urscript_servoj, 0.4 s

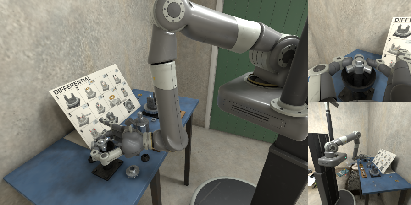R joints -58 64 13 120 153 115 -140, 350 583 119, 61 79 -2, 79 -61 0, 32, tips 0 -29 158, 30 112 167, 0 26 160, -30 111 168. Torso joints 828. Base. Camera -151 677 520, 71 -52 -47, -62 -78 -7
servoj([-1.0065, 1.1086, 0.2333, 2.1002, 2.6714, 2.0148, -2.4349])
rq_move(202)
set_thumb([0.000, -0.029, 0.158])
set_index([0.030, 0.112, 0.167])
set_middle([0.000, 0.026, 0.160])
set_ring([-0.030, 0.111, 0.168])
set_torso([0.828])
set_base([0.000, 0.000, 0.0000])

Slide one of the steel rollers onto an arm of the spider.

servoj([-0.9990, 1.1083, 0.2379, 2.0884, 2.6753, 1.9965, -2.4319])
rq_move(200)
set_thumb([0.000, -0.030, 0.158])
set_index([0.030, 0.123, 0.159])
set_middle([0.000, 0.027, 0.160])
set_ring([-0.030, 0.124, 0.157])
set_base([0.000, 0.000, 0.0005])
